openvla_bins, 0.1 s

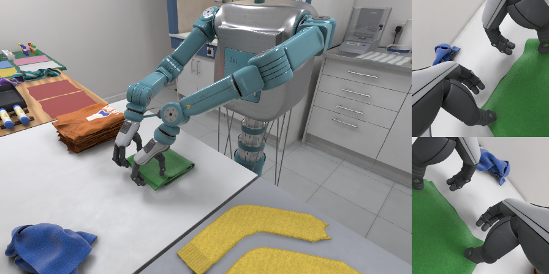R -257 75 825, 4 81 58, -54 51 -67, 49, tips 15 15 124, 21 78 125, 4 79 126. L -171 124 746, 6 83 56, 87 -32 38, 48, tips 15 -15 125, 21 -78 125, 4 -79 125. Base. Camera 1364, 0 -84 -54

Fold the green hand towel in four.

125 128 125 121 125 132 129 128 128 128 128 128 128 128 128 128 125 128 125 124 124 134 130 128 128 128 128 128 128 128 128 128 128 128 128
